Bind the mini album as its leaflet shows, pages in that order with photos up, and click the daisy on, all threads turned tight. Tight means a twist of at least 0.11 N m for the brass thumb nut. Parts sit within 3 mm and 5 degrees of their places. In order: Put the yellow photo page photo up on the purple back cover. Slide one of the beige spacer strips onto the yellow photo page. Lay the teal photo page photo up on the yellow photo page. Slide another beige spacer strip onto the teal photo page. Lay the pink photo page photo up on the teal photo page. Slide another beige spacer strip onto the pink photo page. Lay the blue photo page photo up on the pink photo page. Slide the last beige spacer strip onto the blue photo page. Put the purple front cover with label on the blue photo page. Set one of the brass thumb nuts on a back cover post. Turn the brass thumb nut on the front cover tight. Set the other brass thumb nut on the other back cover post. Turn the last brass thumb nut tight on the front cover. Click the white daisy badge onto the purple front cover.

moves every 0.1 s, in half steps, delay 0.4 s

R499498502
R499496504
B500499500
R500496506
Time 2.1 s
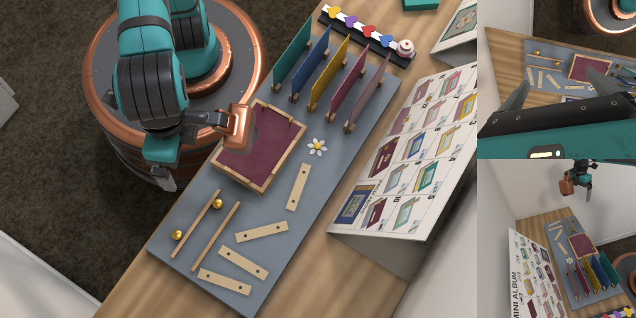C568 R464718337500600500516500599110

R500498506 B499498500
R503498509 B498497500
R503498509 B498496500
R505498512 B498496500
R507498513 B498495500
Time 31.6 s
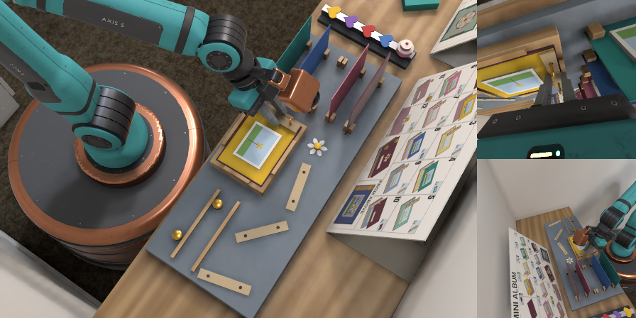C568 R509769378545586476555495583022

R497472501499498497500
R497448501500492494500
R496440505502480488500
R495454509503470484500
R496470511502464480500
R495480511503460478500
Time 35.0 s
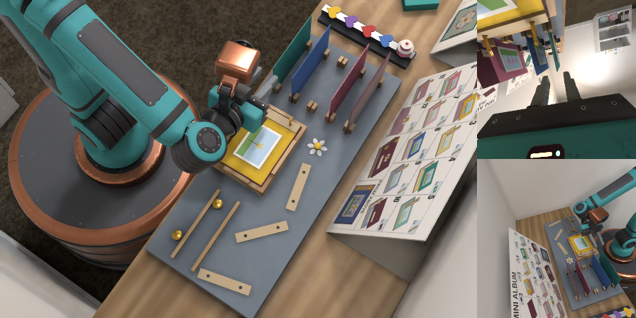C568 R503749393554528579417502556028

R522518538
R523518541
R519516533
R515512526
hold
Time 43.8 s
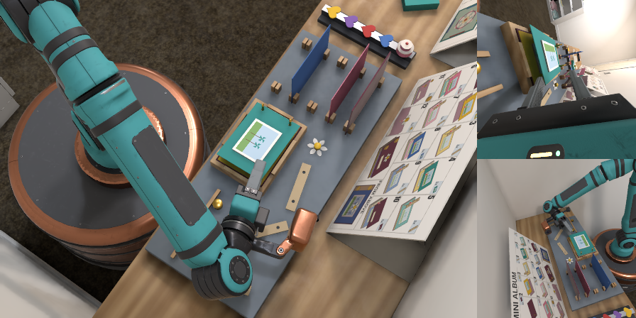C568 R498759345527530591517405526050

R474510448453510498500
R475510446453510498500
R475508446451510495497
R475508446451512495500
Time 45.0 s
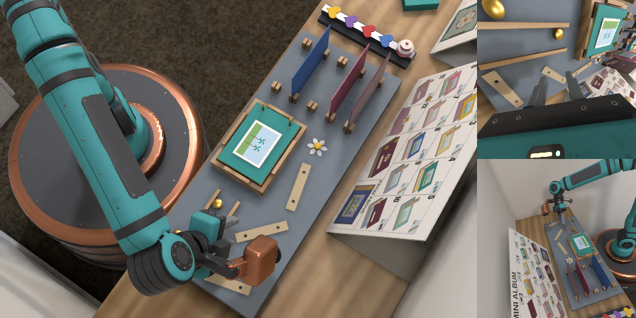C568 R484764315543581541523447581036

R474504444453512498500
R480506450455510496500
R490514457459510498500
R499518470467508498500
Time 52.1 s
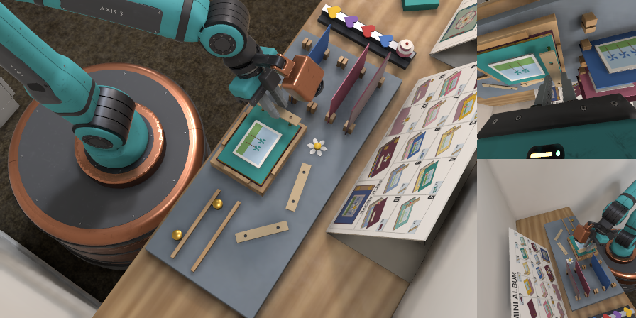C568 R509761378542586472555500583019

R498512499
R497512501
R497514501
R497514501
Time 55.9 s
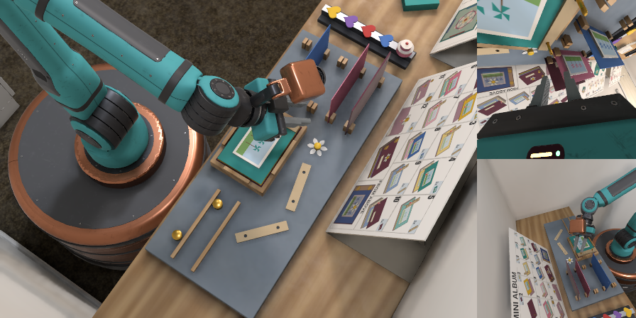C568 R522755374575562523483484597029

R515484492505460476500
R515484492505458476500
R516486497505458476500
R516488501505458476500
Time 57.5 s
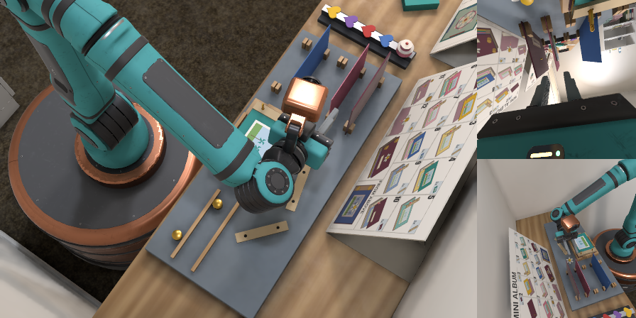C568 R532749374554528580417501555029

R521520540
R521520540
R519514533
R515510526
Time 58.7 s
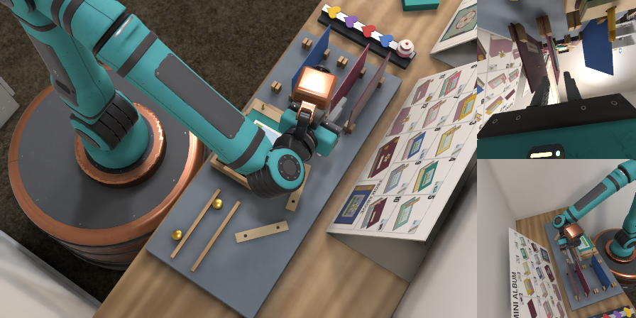C568 R537753382553527580417502555029

hold
R498470499499500502500
R494448494502502507500
R483442480507504517500
R473456466514506529500
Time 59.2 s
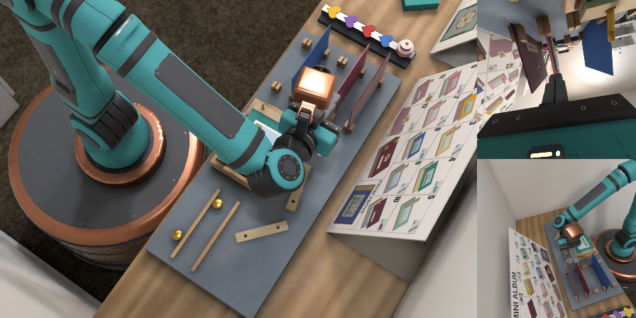C568 R537753382553527580417502555000

R462468453517506539500
R456472440520508544500
R449470429520508544500
R440466423520508544500
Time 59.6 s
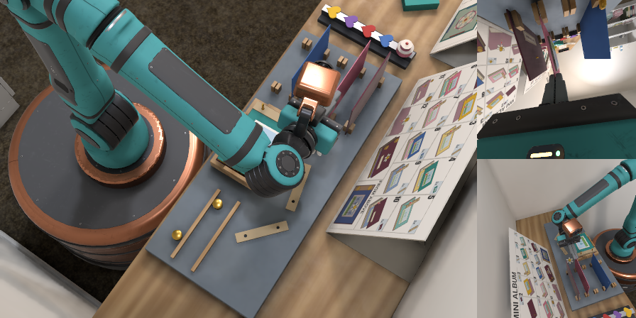C568 R536747380553529580417496556001

R437466421520508544500
R438470424520508544500
R442480436520508544500
R447488448520508544500
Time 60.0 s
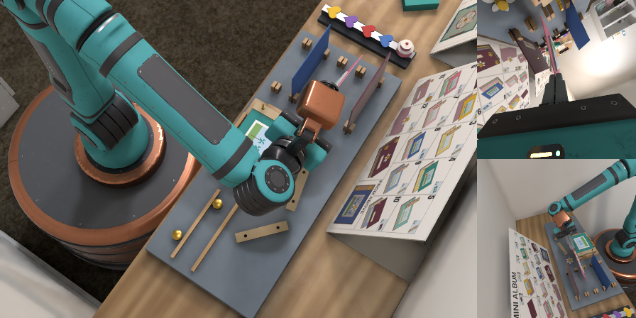C568 R529742370549532581424470558000

R451500464520506544500
R456508474520506544500
R460514481520506544500
R461516484520508544500
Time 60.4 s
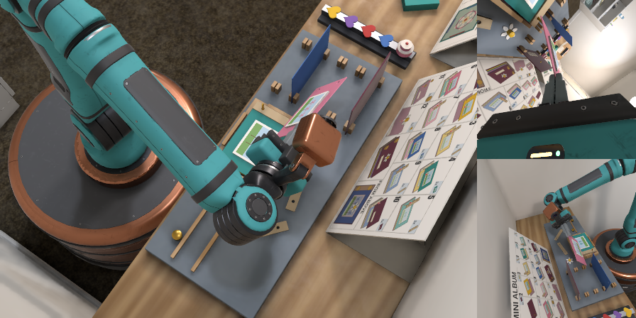C568 R518738358545534583438445556000

R461516486520508544500
R461516486520508544500
R459516485520508544500
R461516484520508544500
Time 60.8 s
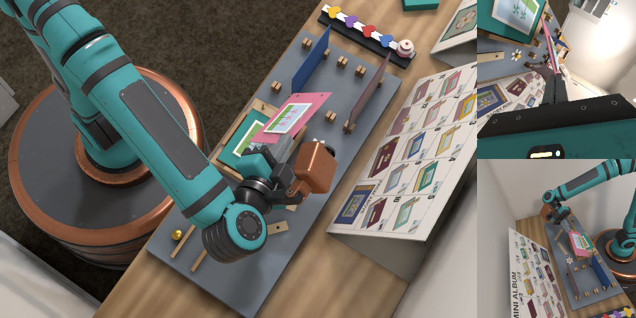C568 R511739353539535585457425550000

R464516487520508544500
R470518489520506542500
R479518493519506539500
R488518498516506536500
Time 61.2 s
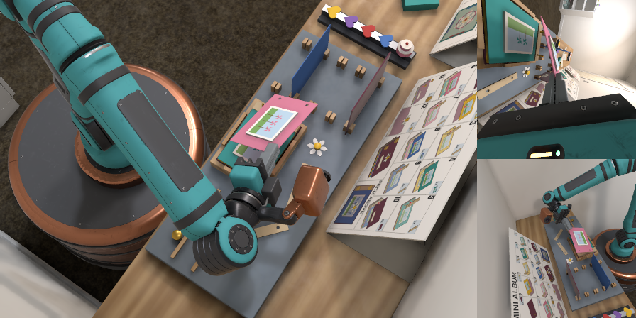C568 R505742350535534587481411542000

R495516503512504529500
R497510503508504521500
R497506501505502512500
R497500501
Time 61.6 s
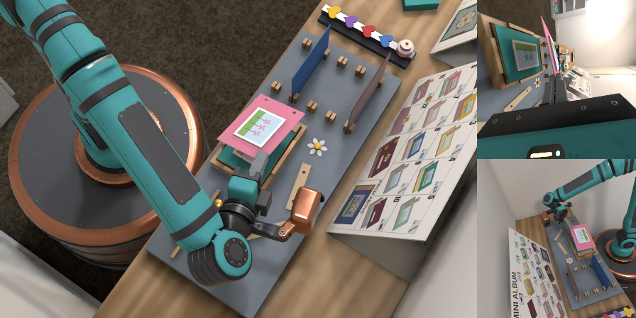C568 R500746348531531590505405531000

hold
hold
hold
hold
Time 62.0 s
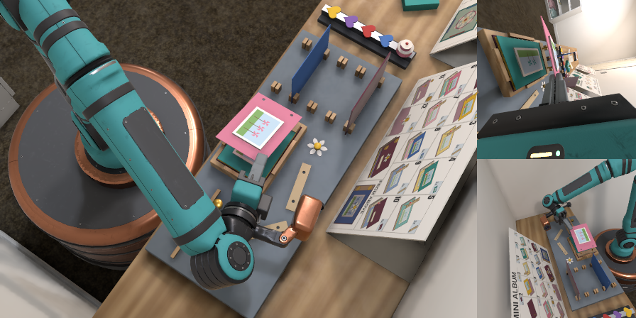C568 R500748348529530591517405526000

hold
R499500504
R499504504500498500500
R497506503
R497510501
R497510501
R499510502
R499510502
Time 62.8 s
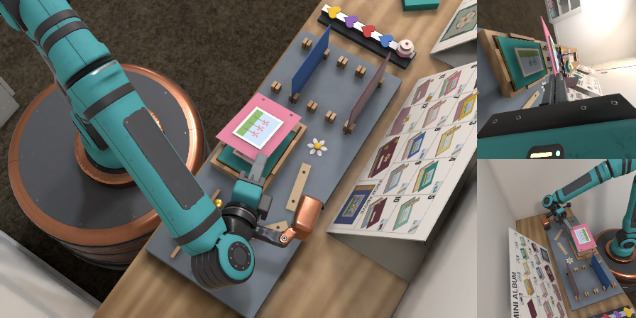C568 R500748348528530591517405526000

R499510502
R497512501
R497512503
R497510503
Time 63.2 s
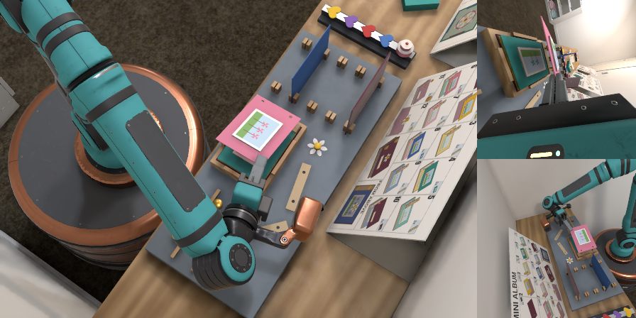C568 R500750348528530591517405526000

R499510502
R499510502
R499512502
R497512501
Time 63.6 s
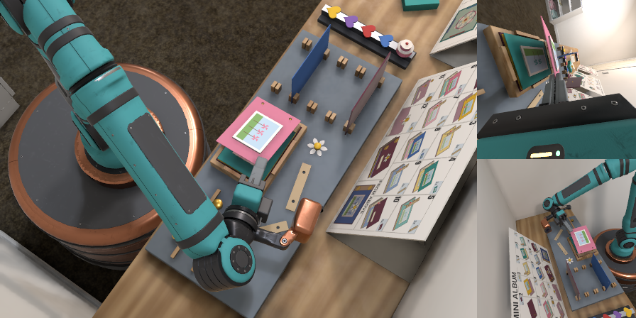C568 R500753348528530591517405526000

R497510501
R497510501
R499510504
R499508504
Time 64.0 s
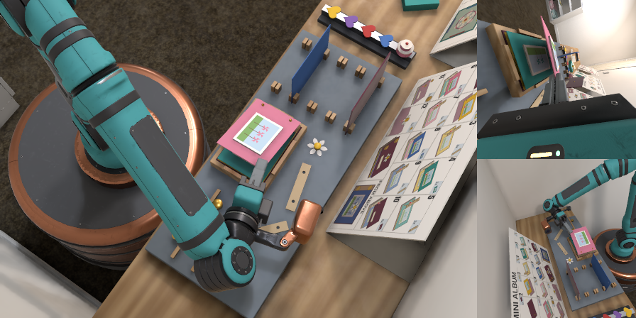C568 R500755348528530591517405526000

R499504502
hold
hold
hold
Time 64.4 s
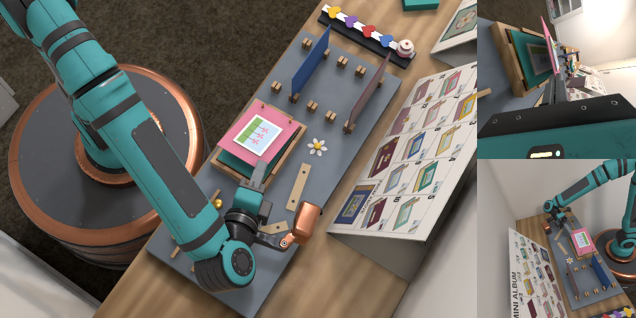C568 R500757348528530591517405526000

R497498501500500500540
R497498501500500500540
R497498503500500500540
R499498504500500500524
hold
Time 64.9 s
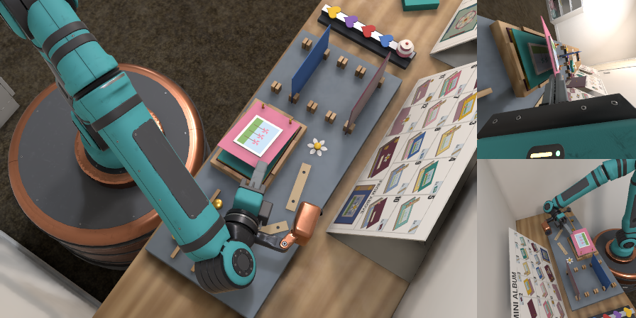C568 R500758348528530591517405526000

hold
hold
hold
hold
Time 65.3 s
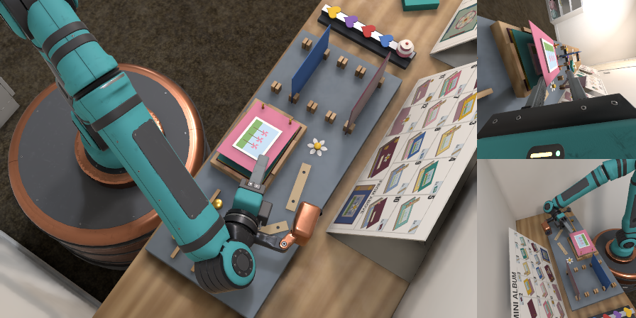C568 R500758348528530591517405526040

hold
R485496481
R473496460496498499500
R471498451487498496500
R478504455476496490497
R487508467464494487500
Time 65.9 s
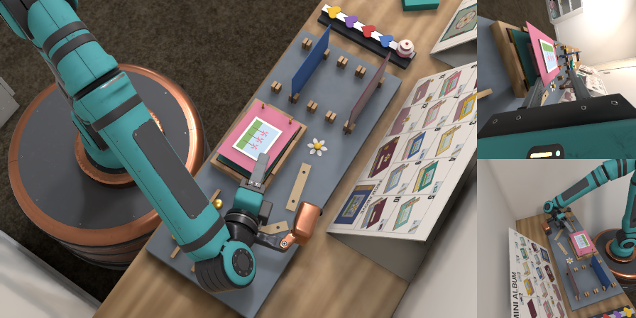C568 R500758348528530591517405526050

R492510470459492485497
R494510473455492484500
R496512474455494482500
R496512472455494482500
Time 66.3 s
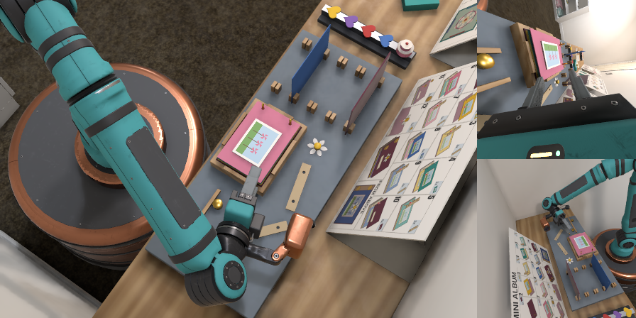C568 R496758340528536589514407534047

R496510472457494482497
R496510472455494484500
R496510472455494484500
R499510470455494484500
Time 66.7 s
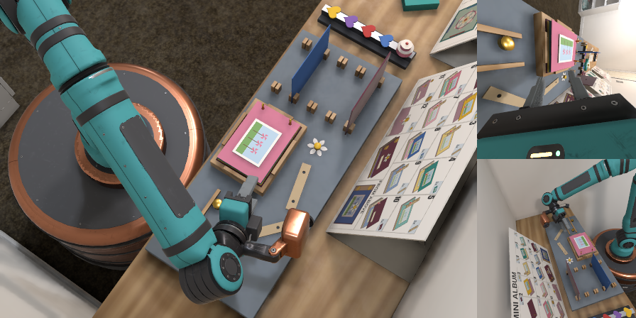C568 R495760336528553580505416554046

R499508470455492484493
R499508470455492484500
R497506470455494484500
R497506470457494482500
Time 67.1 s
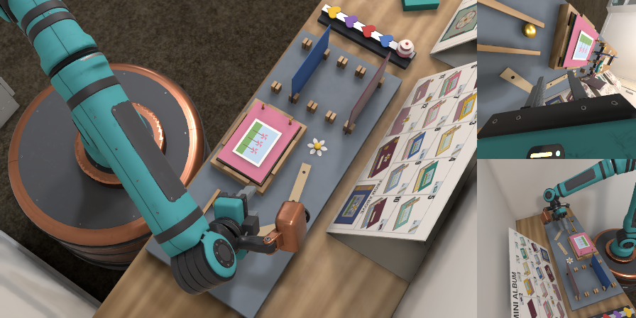C568 R495763330532570564494434575043

R497506470457494482500
R500510473455494482500
R503512476455494484500
R508516482459494485500
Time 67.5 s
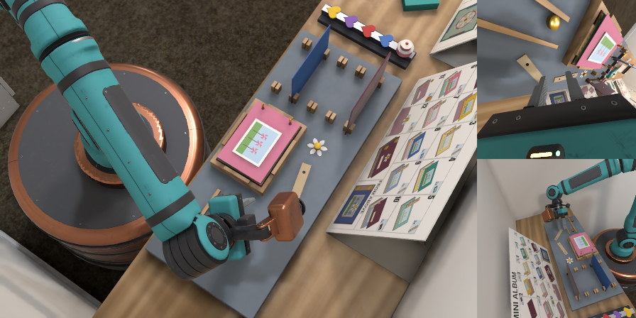C568 R495764325537581546485457589036

R510518487462494486500
R511516493470496489500
R509512499480498492500
hold
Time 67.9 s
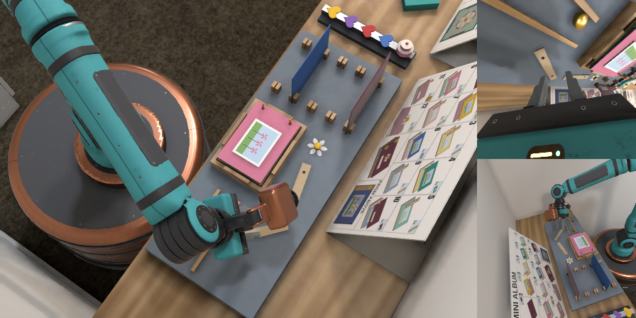C568 R495766320543586526479482596036

R502502501494500498500
hold
hold
hold
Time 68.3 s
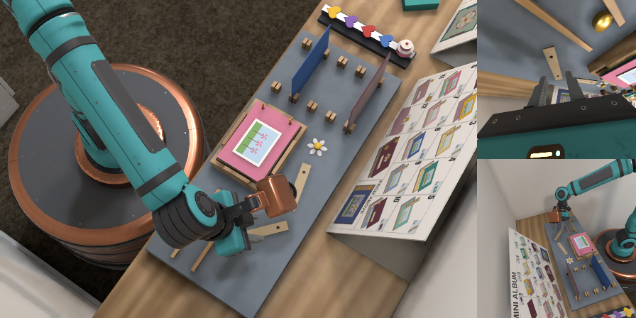C568 R497769318548587514476498597036

R507516504
R517532507
R521538507
R517532505
R509518505
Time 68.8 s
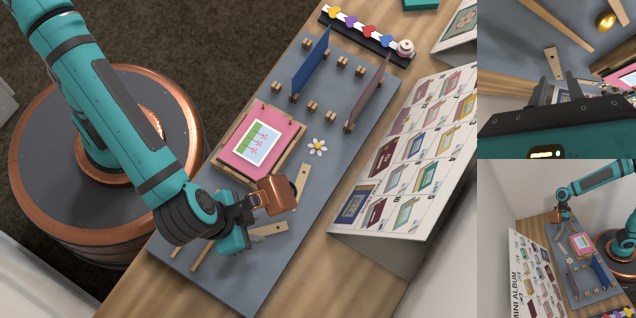C568 R497770318548587512476500597036

hold
hold
R499498502501500498464
hold
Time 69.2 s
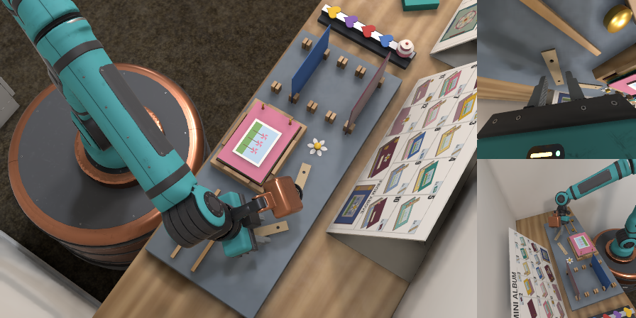C568 R500775319548587512476500597036

hold
hold
hold
hold
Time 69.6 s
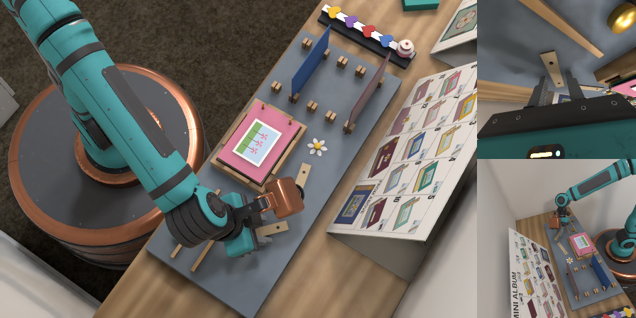C568 R501777319549587512476500597036

R497468501500506500500
R500442506500514500500
R503430537500526500500
R510436570498534499500
R515452601498540499500
R516460618498542499500
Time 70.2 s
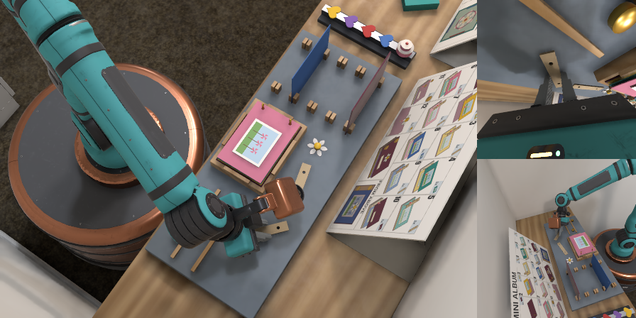C568 R501776319549586512476500597019

R516468624501544498500
R515468626501544498500
R516470624501544498500
R514470622501542498500
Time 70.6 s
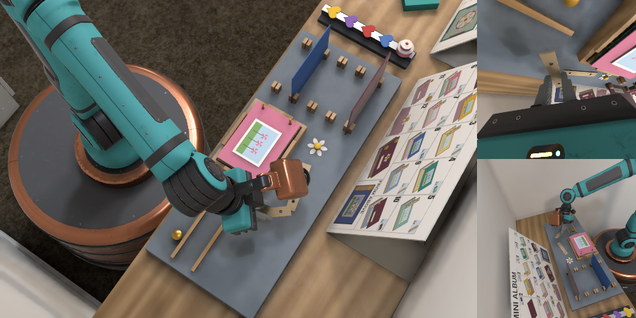C568 R502766328550587503494500600019

R516472618501540498500
R514472615501540498500
R512478609503538499500
R510484602503538499500
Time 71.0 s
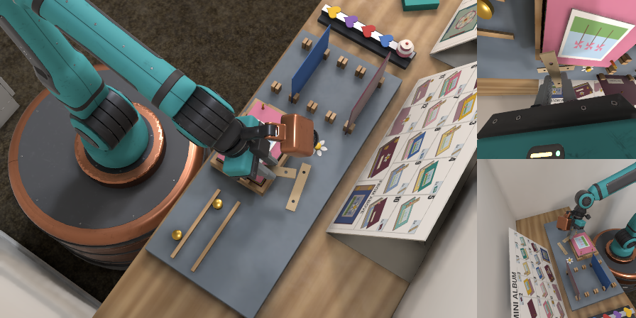C568 R505761349549587490519501598019

R507498578503530499500
R505514550502522501500
R501520523
R500514508500506500500
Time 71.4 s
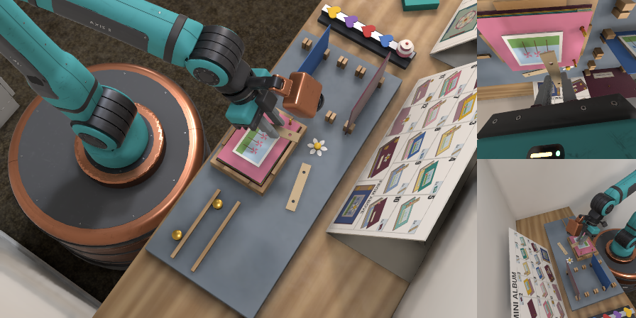C568 R508757366546586479539501592019

hold
hold
hold
hold
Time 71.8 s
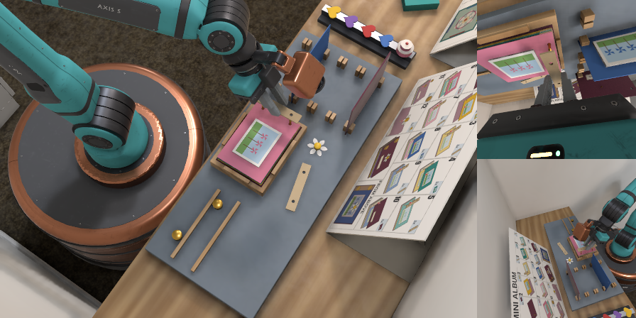C568 R509758378542587472555500584019

hold
R498500499
R498504499
R498508499
R498510499
R498512499
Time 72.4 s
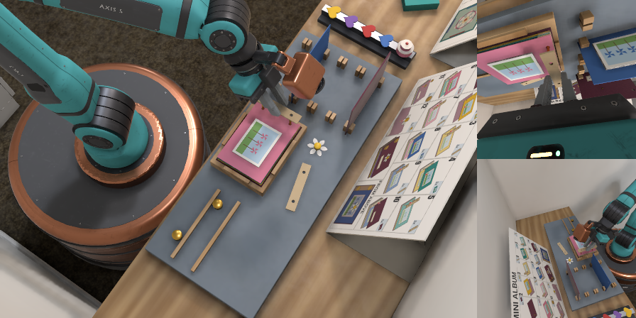C568 R509759378542586472555500583019

R498512499
R497512501
R497510501
R497510501
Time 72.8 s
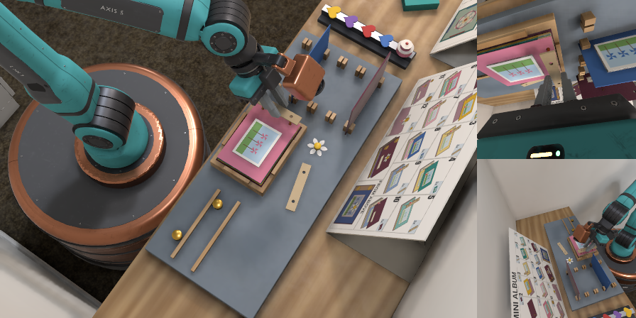C568 R509760378542586472555500583019

R497512501502500501500
R498514499
R498510499
R497510501
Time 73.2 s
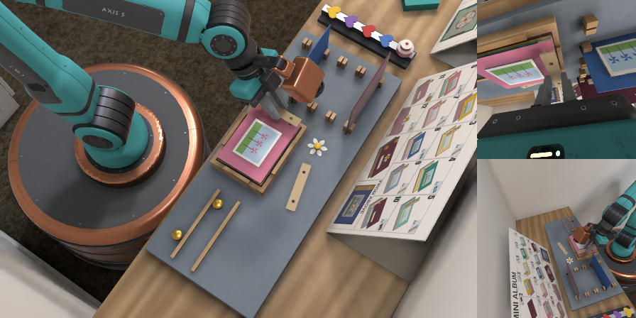C568 R509762378542586472555501583019

R497514501
R500494500
hold
hold
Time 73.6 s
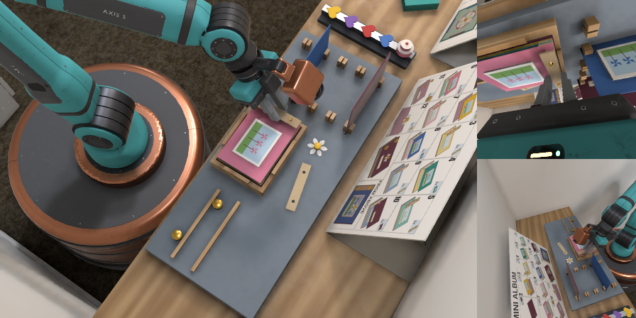C568 R509764378542587472555500583019

hold
hold
hold
R497498501
